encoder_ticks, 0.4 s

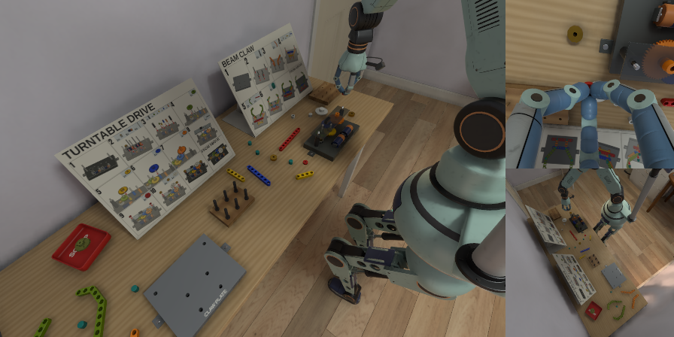R joints 35 23 110 10 39 -106, 356 -264 840, 1 0 -100, 44 90 0, 4, tips 0 -9 145, 8 4 146, -10 5 145. Torso joints 193. Base. Camera 108 572 1355, 44 -48 -76, -79 -62 -6
2447,2305,3300,2161,2488,838,4,0,-9,145,8,4,146,-10,5,145,193,0,0,2048

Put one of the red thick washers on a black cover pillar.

2400,2240,3391,2149,2459,955,0,0,1,140,-6,-4,137,4,-2,137,193,0,0,2048
